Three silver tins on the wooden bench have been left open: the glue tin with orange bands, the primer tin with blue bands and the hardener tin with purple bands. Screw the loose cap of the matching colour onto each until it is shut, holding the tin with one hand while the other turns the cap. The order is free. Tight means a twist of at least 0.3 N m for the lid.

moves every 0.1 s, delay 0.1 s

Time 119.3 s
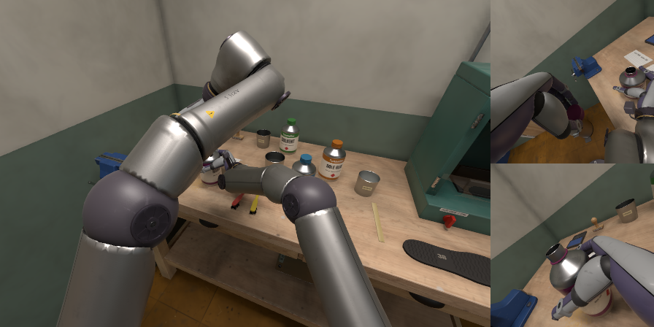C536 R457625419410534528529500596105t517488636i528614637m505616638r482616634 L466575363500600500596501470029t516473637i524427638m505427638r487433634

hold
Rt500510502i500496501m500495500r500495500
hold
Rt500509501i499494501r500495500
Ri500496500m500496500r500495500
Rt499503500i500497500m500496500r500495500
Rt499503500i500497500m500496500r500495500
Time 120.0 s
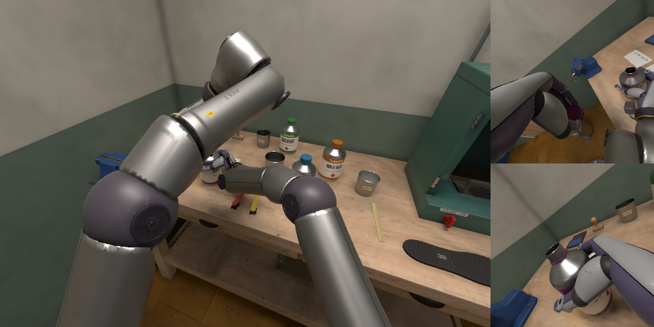C536 R457625419410534528530500596094t517498637i528608639m506610638r483609634 L466575363500600500596501471029t516473637i524427638m505427638r487433634

Rt500504500i500497500m500496500r500495500
Ri500497500m500496500r500495500
Rt500503500i500497500m500495500r500495500
Rt500503500i500497500m500495500r500495500
Rt500503500m500495500r500495500
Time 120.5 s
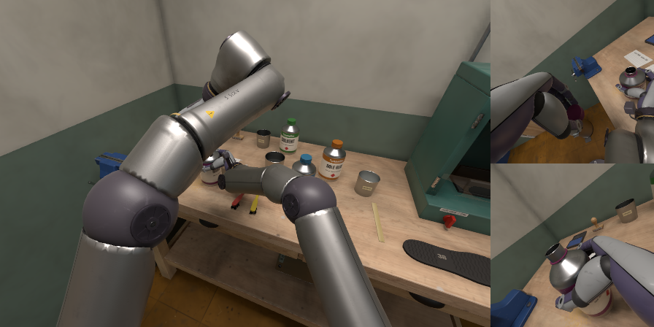C536 R457625419410534528530500596085t517503637i527604639m505604638r484602634 L466575363500600500596501471029t516473637i524427638m505427638r487433634

Rt500503500i500497500m500495500r500495500
Rt500503500m500495500r500495500
Rt500498500i500497500m500495500r500499500
Rm500495500
Ri500497500m500500499
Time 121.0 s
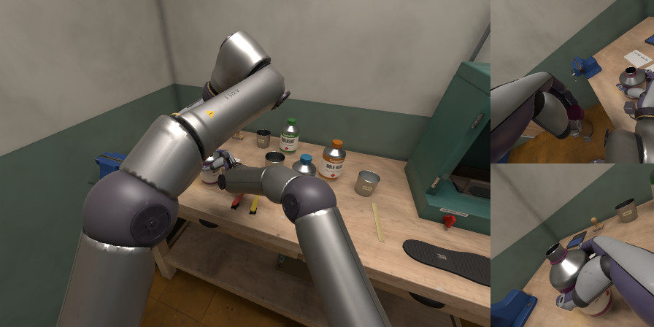C536 R457625419410534528530500596077t517504637i527599639m506596638r484598634 L466575363500600500596501471029t516473637i524427638m505427638r487433634

Rm500501500
Rt500499500i500497500
hold
Ri500497500
hold
